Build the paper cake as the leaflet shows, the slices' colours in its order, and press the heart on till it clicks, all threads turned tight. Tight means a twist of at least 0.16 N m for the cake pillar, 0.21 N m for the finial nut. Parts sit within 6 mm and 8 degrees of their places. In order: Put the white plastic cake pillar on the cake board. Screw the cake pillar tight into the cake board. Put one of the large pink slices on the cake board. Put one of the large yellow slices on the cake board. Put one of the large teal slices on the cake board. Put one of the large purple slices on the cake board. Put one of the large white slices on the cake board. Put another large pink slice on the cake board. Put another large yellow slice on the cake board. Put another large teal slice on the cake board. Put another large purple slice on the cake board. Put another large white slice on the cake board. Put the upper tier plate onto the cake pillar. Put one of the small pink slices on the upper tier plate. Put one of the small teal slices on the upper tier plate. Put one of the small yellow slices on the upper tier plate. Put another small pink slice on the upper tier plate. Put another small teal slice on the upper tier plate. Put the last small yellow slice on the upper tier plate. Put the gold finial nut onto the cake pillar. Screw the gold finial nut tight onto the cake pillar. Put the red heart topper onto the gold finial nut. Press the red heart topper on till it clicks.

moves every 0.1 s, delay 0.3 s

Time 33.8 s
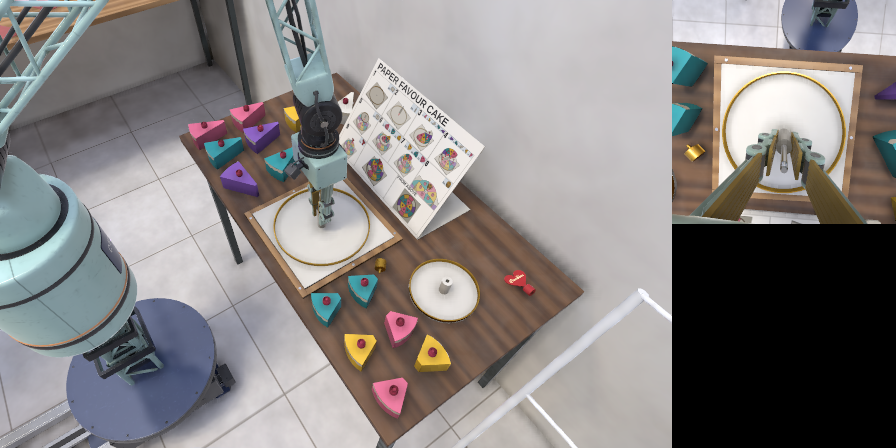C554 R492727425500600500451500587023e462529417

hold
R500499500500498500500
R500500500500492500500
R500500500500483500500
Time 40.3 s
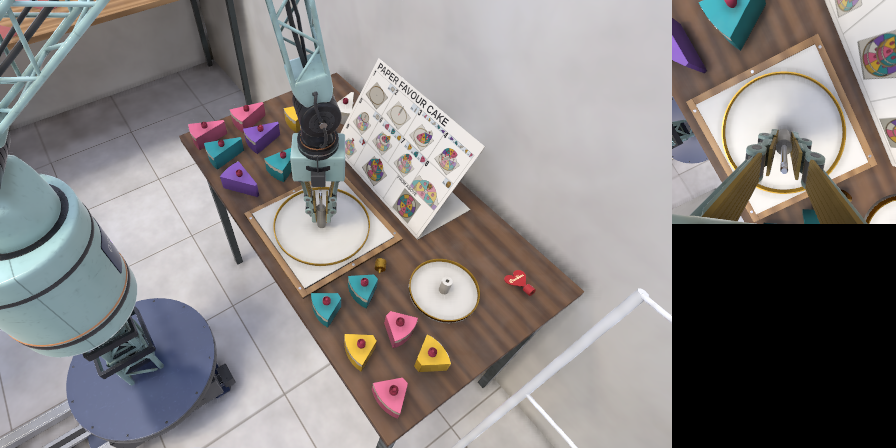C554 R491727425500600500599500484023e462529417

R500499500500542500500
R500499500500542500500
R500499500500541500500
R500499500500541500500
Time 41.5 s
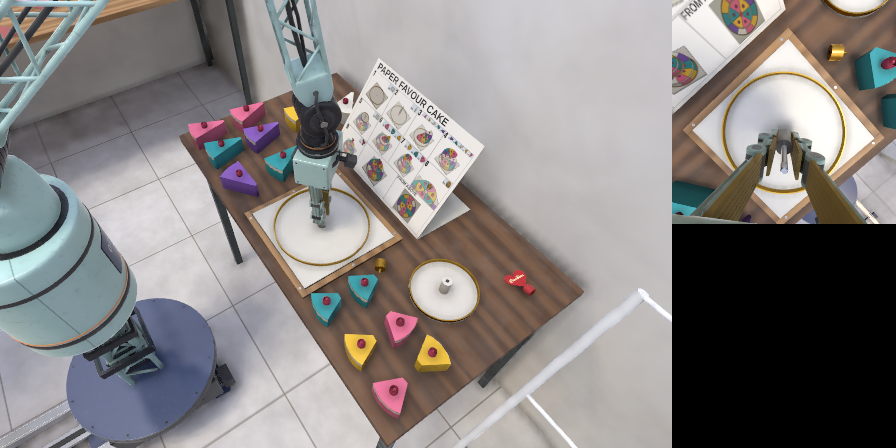C554 R491727425500600500457500410023e462529417

R500499500500542500500
R500498500500542500500
R500498500500541500500
R500498500500541500500
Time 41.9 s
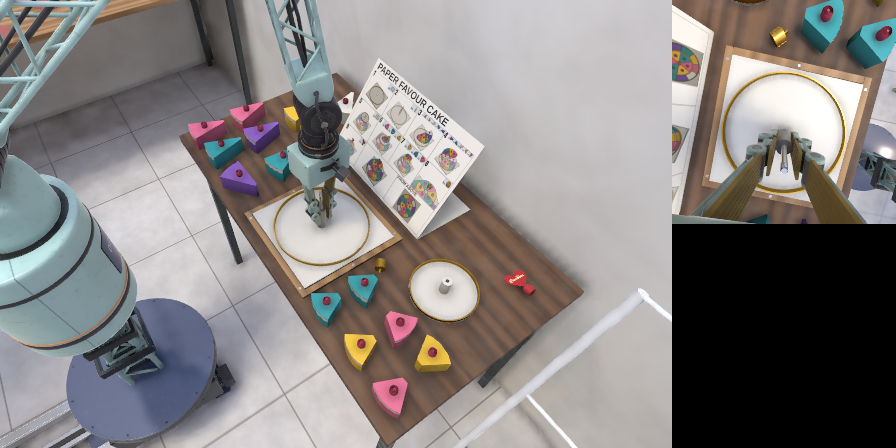C554 R491727425500600500413500451023e462529417

R500498500500541500500
R500498500500541500500
R500498500500542499500
R500498500500542499500
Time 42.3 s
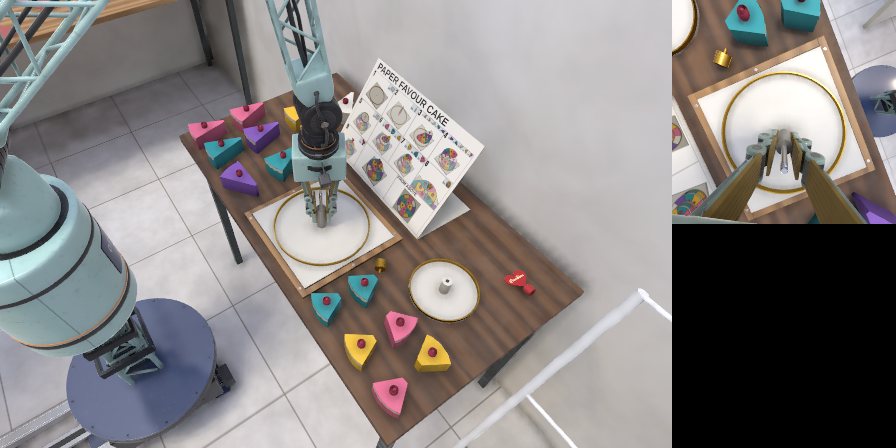C554 R491727425500600500401500510023e462529417

R500498500500541500500
R500498500500538500500
R500498500500530500500
R500498500500520500500
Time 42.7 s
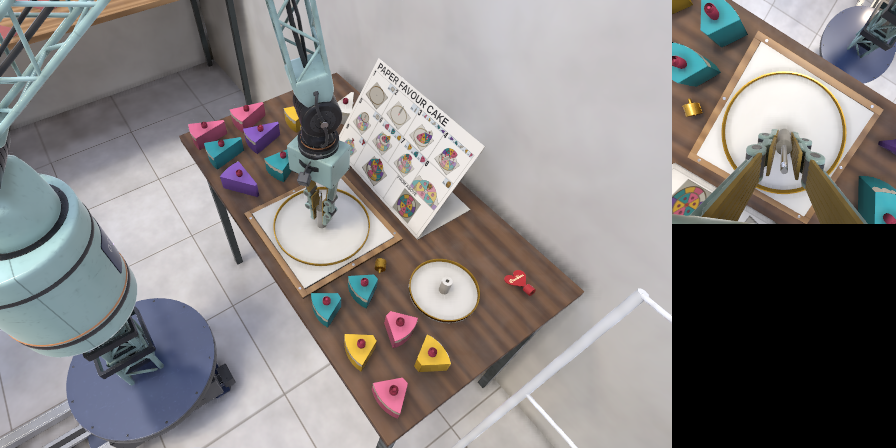C554 R492728425500600500425500566023e462529417

R500498500500510500500
hold
hold
hold
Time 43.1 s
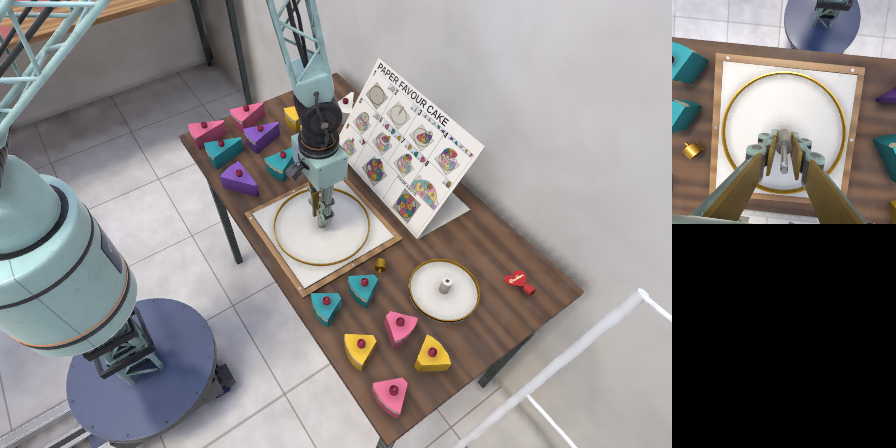C554 R492728425500600500450500587023e462529417

hold
R500497500
R499496499
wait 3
R500498500500500500510
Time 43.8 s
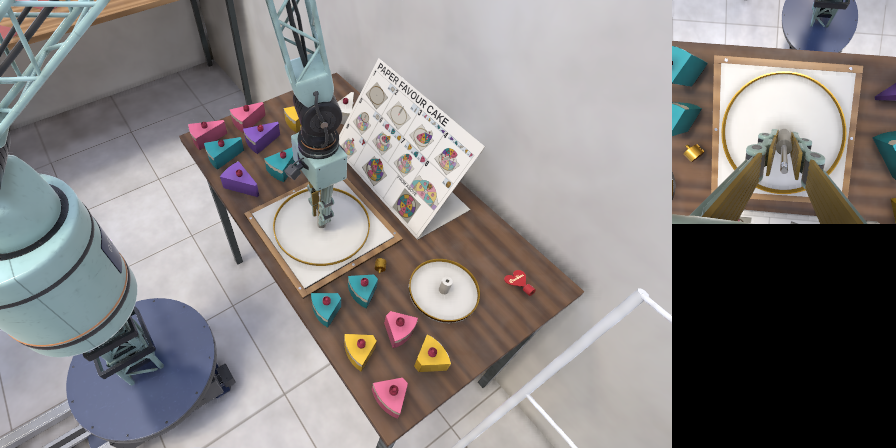C554 R491727425500600500450500587023e462529416

hold
hold
R500499500
R500500500500497500500
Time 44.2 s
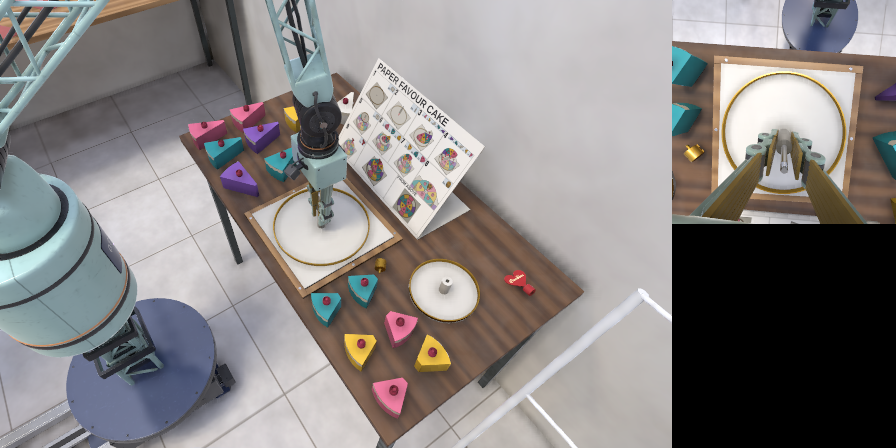C554 R491727425500600500450500587034e462528416

R500500500500490500500
R500500500500480500500
R500501500500469500500
R500500500500462500500
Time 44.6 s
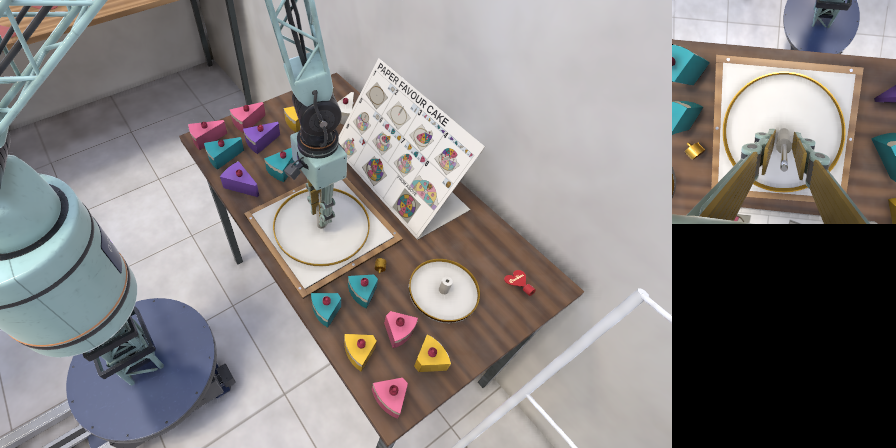C554 R491726425500600500445500583034e461528416

R500500500500460500500
R500500500500460500500
R500500500500460500500
R500500500500460500500
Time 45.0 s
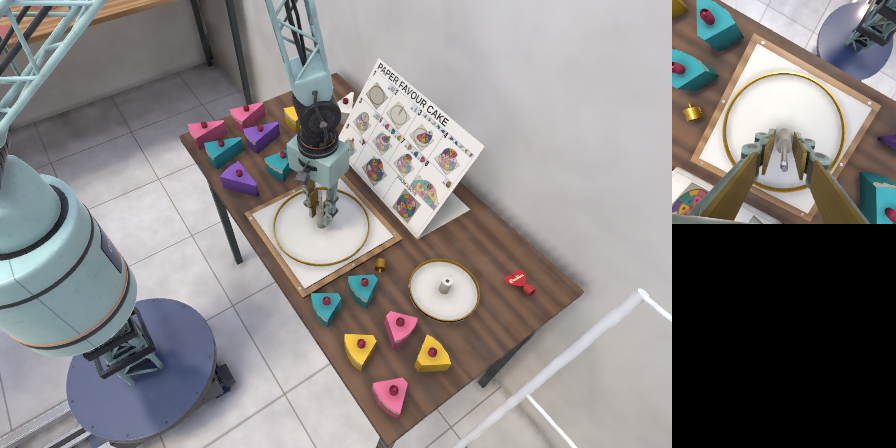C554 R491727425500600500411500545034e461528416

R500500500500460500500
R500500500500460500500
R500500500500460500500
R500500500500460500500
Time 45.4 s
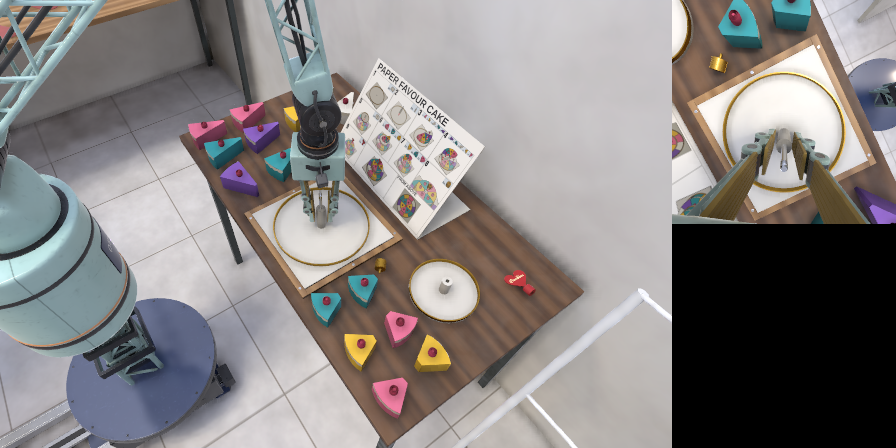C554 R491727425500600500401500487034e461528416

R500500500500461500500
R500500500500461500500
R500500500500460500500
R500500500500460500500
